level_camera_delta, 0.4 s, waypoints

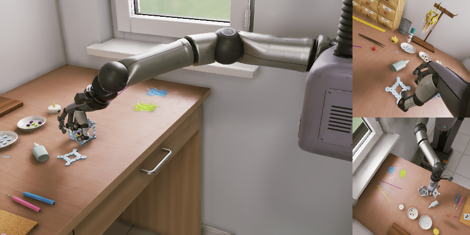R -275 481 830, -23 93 -28, -77 0 64, 32, tips 13 8 91, 13 70 92, 5 36 63, -8 34 56. Camera 535, -1 46 89, 100 3 0

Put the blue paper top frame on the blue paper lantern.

R496529489501518500499t500500500i500499500m500500500r500500500
